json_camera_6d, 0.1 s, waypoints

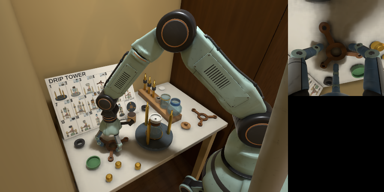R -147 216 797, -4 82 57, -33 52 -79, 74, tips 0 -45 147, 39 22 146, -40 23 147. Base. Camera 659, 4 -82 -56
{"arm": {"position": [-0.147, 0.216, 0.797], "rotation": [0.943, 0.219, -0.249, -0.329, 0.523, -0.786], "gripper": 0.074, "thumb": [0.000, -0.045, 0.147], "index": [0.039, 0.022, 0.146], "middle": [-0.040, 0.023, 0.147]}, "base": [0.000, 0.000, 0.000]}

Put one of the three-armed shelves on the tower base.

{"arm": {"position": [-0.148, 0.225, 0.803], "rotation": [0.943, 0.221, -0.248, -0.330, 0.523, -0.786], "gripper": 0.066, "thumb": [0.000, -0.040, 0.147], "index": [0.035, 0.020, 0.146], "middle": [-0.035, 0.021, 0.147]}, "base": [0.000, 0.000, 0.000]}
